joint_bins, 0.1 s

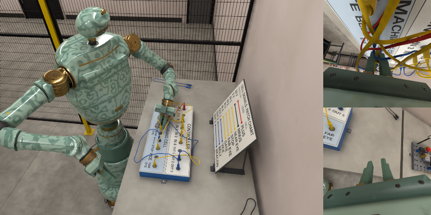R joints 81 83 -95 123 -144 45 -12, 479 -347 187, 68 18 -71, 66 -55 50, 22. L joints 30 40 -46 116 -136 72 -45, 403 71 98, 18 -67 -72, 96 26 0, 12. Torso joints 408. Base. Camera 961 -602 1024, -47 58 -67, 79 62 -2

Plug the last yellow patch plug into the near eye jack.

128 128 128 128 128 128 128 50 127 128 128 127 128 127 127 0 128 128 128 128
